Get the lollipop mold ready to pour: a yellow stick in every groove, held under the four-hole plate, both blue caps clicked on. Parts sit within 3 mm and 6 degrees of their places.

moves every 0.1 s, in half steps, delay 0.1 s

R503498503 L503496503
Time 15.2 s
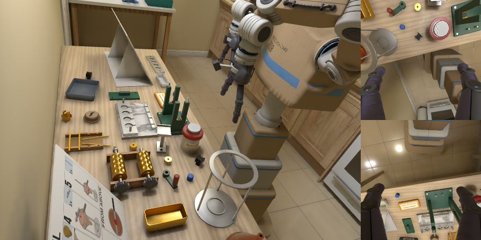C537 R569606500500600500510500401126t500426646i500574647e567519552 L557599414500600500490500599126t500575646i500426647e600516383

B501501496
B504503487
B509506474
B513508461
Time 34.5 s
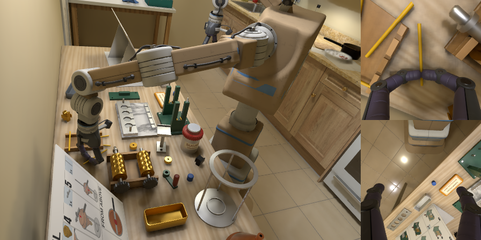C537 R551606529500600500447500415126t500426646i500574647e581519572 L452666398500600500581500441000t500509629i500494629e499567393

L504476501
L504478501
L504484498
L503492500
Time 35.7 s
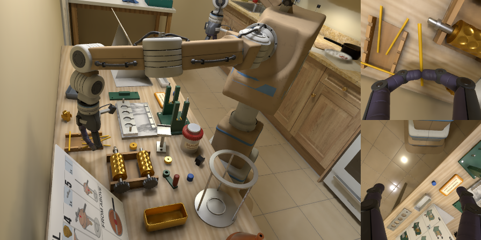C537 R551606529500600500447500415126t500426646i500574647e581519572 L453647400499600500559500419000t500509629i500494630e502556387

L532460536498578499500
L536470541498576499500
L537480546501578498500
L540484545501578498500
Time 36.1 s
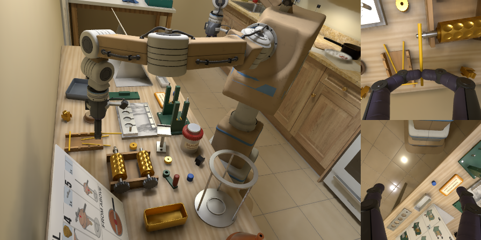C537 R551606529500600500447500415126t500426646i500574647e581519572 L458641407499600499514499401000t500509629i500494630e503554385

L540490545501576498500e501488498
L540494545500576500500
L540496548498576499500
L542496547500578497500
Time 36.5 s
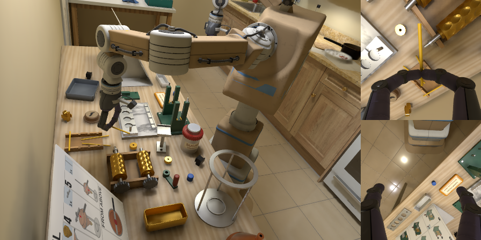C537 R551606529500600500447500415126t500426646i500574647e581519572 L467640417499600499454499411000t500509629i500494630e504552384

L542496547501576498500
L540498545501576498500
L540498545501576498500
L539496547501576498500
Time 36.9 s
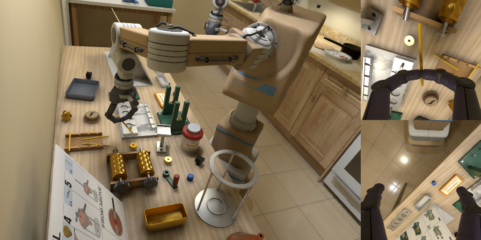C537 R551606529500600500447500415126t500426646i500574647e581519572 L474640425500600500418500443000t500509629i500494630e503552385

L540498548500578500500
L542500547500578500500e485490524
L540504545501576498500e484490531
L540506545501576498500e482490532
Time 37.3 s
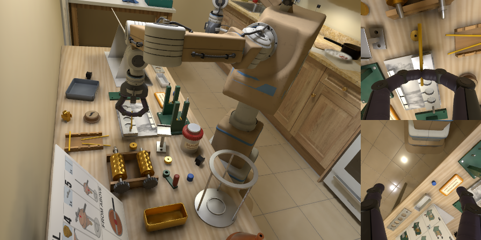C537 R551606529500600500447500415126t500426646i500574647e581519572 L481640435500600500400500495000t500509629i500494630e501551389

L539510544501574498500
L539514544501578498500
L537522540500578500500
L532530536500576500500
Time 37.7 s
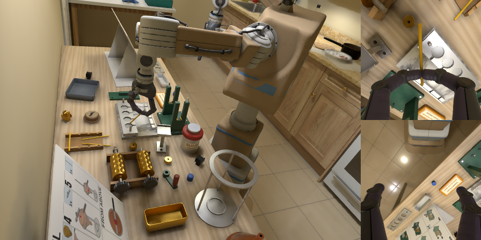C537 R551606529500600500447500415126t500426646i500574647e581519572 L489644445501600500416501553000t500509629i500494630e496550398

L528540529501576498500
L522546524501576498500
L514546515503570500500
L509544508502562501500e492518522
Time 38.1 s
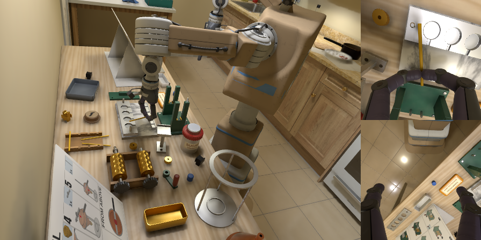C537 R551606529500600500447500415126t500426646i500574647e581519572 L494654450501600499454501589000t500509629i500494630e493555405

L506528502502538501500
hold
hold
hold
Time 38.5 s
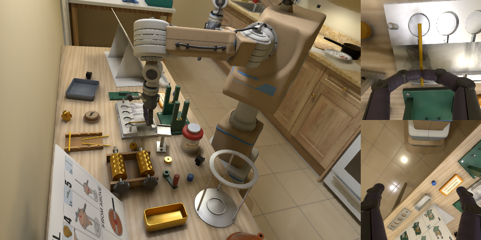C537 R551606529500600500447500415126t500426646i500574647e581519572 L494658450501600500470501595000t500509629i500494630e493556407

hold
hold
L502498501
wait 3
L506502500
L508506499
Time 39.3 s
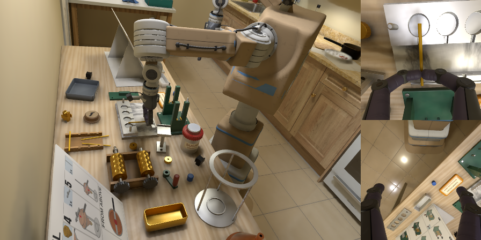C537 R551606529500600500447500415126t500426646i500574647e581519572 L494658450501600500470500595000t500509629i500494630e493556407

L507512501
L504514501t500499500
L503512500i500501499
L503506500t500501500i500499500
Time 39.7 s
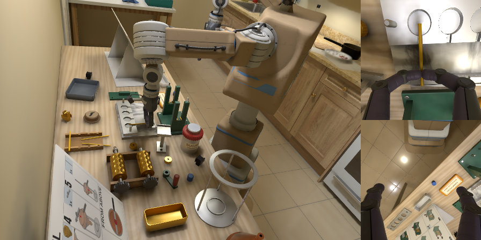C537 R551606529500600500447500415126t500426646i500574647e581519572 L495661450501600500469500595000t500509629i500494630e493558407

Lt500504500i500497500
Lt500506500i500495500
Li500492500
hold
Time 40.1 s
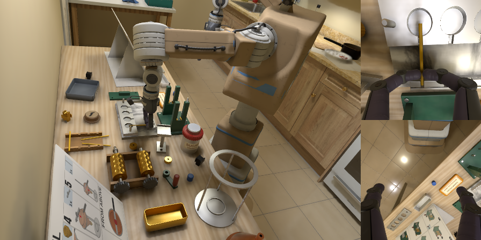C537 R551606529500600500447500415126t500426646i500574647e581519572 L495662450501600500470500595004t500512629i500492630e493559408

Lt500501501
L503490500
L503470500
L495450496
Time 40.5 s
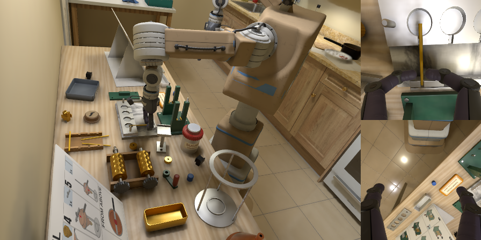C537 R551606529500600500447500415126t500426646i500574647e581519572 L495661450501600500470500595013t500515630i500485630e493557407

L475438486
L454438476
L440456469
L444476470
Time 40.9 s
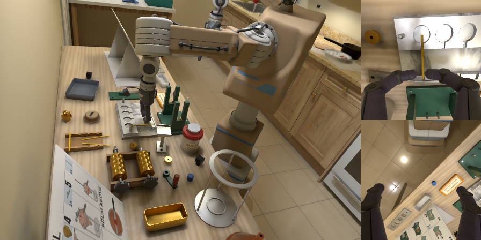C537 R551606529500600500447500415126t500426646i500574647e581519572 L488649447501600500470500595013t500515630i500485630e495552400

L468490482
L491496495
hold
hold
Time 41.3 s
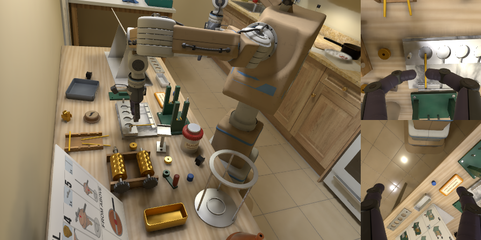C537 R551606529500600500447500415126t500426646i500574647e581519572 L481648443501600500470500595013t500515630i500485630e496551399

hold
hold
Lt500504503i500497504
Lt500518513i500482514
L503496500t500538517i500460518
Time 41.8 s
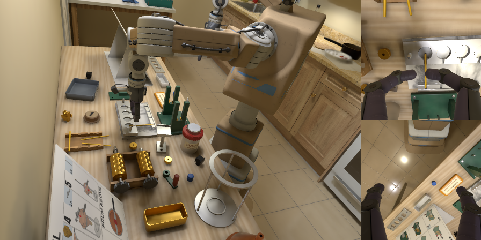C537 R551606529500600500447500415126t500426646i500574647e581519572 L481648443501600500470500595017t500517632i500484632e496551399

Lt500551512i500452513
Lt500541503i500459503
Li500475498
Lt500509498
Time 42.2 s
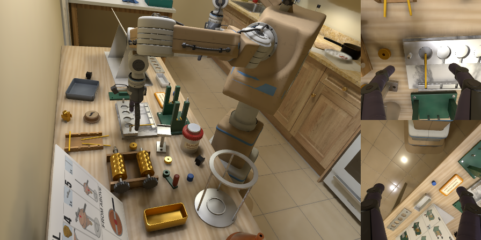C537 R551606529500600500447500415126t500426646i500574647e581519572 L481648443501600500470500595119t500569647i500434648e496551399

hold
hold
L503468500t500498500i500502500
L502436501t500487500i500512500
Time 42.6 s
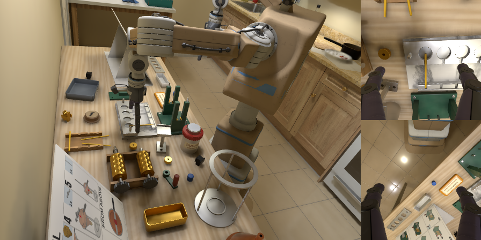C537 R551606529500600500447500415126t500426646i500574647e581519572 L481648443501600500470500595126t500575646i500426647e496551399

L503404503
L504390501t500489500i500510500e514444493
L504382501t500493499i500510499e518424500
L502378501498498499500t500495500i500511500e522416506
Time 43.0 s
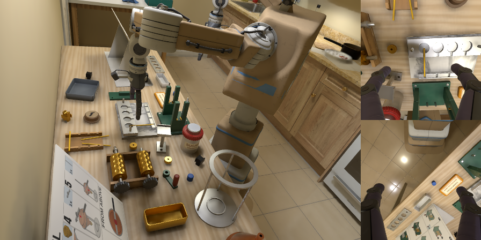C537 R551606529500600500447500415126t500426646i500574647e581519572 L481628443500600501470500595106t500561646i500439647e499539396

L498380499498490499500t500495500i500511500e527418505
L490386494501478498500t500494500i500512500e533420505
L460414476503464500500t500493500i500511500e527444502
L428448458504452501500t500492500i500511500e511476502
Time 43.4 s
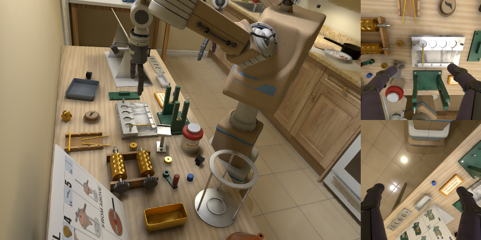C537 R551606529500600500447500415126t500426646i500574647e581519572 L479605443500600502460498591085t500554646i500453647e506525395

L408484447505446504500t500492500i500512500e495500509
L400504445503446505500t500492500i500512500
L403522444502446507500t500492500i500512500
L404534446503446508500t500492500i500512500
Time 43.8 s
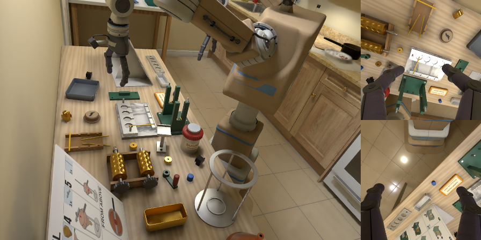C537 R551606529500600500447500415126t500426646i500574647e581519572 L460603432498600505429495570061t500544646i500466647e504526397

L411550450502446510500t500489500i500513500
L417564452501444511500t500488500i500513500
L430580458499444510500t500488500i500511500e466566524
L439590463499444510500t500488500i500506500e466580524
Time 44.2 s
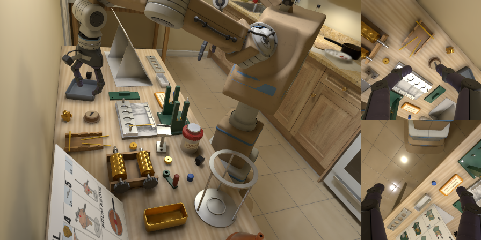C537 R551606529500600500447500415126t500426646i500574647e581519572 L441614422491599505408490538034t500531646i500480647e498536402

L453602472499446510500t500488500i500504500e472586520
L463610479499444510500t500496500i500503499e476586519
L478612486499446510500t500497498i500508497e483576522
L488610490499446510500t500495500i500500499e490572523
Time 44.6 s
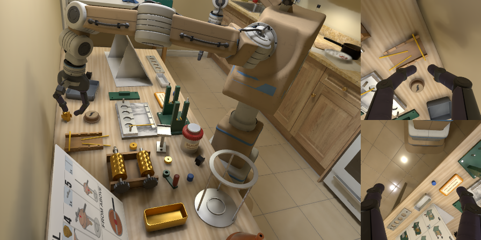C537 R551606529500600500447500415126t500426646i500574647e581519572 L431636417486599500401486501018t500520646i500486647e493552406

L494598495499454510500t500496499i500503499e493568523
L500578497499466507500t500495499i500505498
L503544500499482504500t500497498i500506498
Lt500500501i500499501
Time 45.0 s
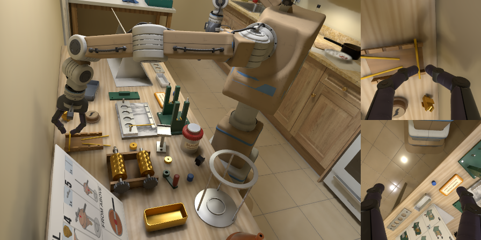C537 R551606529500600500447500415126t500426646i500574647e581519572 L430654416482598495406481473008t500515645i500491645e492562410

Lt500498500i500501500
Lt500497500i500501500
Lt500500501i500495502
Li500494502
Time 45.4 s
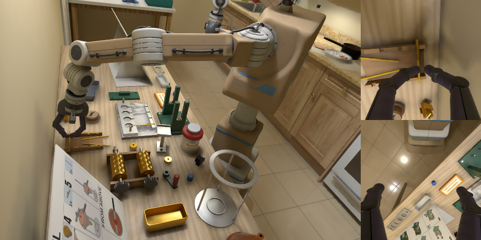C537 R551606529500600500447500415126t500426646i500574647e581519572 L430655416481598494406481472005t500513645i500492645e492563410

L506496500
hold
hold
hold
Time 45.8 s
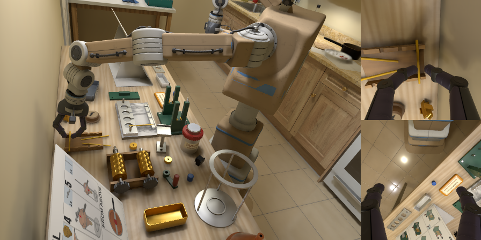C537 R551606529500600500447500415126t500426646i500574647e581519572 L430655416481598494406480472012t500514646i500486646e492563410

L507516501499498502500
L509532502t500495500i500505500
L506530502
L504514501t500495500i500505500
